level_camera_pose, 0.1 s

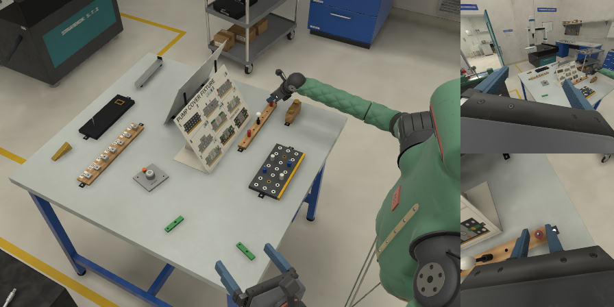R 164 1423 1666, -47 78 41, 65 0 76, 33. L 10 798 442, -53 7 85, 82 30 49, 110. Base. Camera 1491, -2 74 67, 100 3 0
R541856666453578541565500576033 L502699361447507585582530549110 B500500500

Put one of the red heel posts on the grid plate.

R541860666
